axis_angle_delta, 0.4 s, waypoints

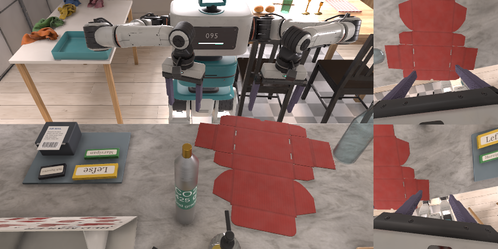R 414 -110 194, -4 4 -100, -36 -93 -2, 88. L 429 193 190, -3 -3 -100, -5 -100 3, 128. Base. Camera 1107 -128 776, -71 3 -70, 2 100 2

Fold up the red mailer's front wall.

right position: -0.5 9.8 -4.6; rotation: 0.10 0.12 -0.99 34.7; gripper: 1.8
left position: 1.6 3.6 -5.2; rotation: -0.45 0.32 -0.83 5.7; gripper: 8.8
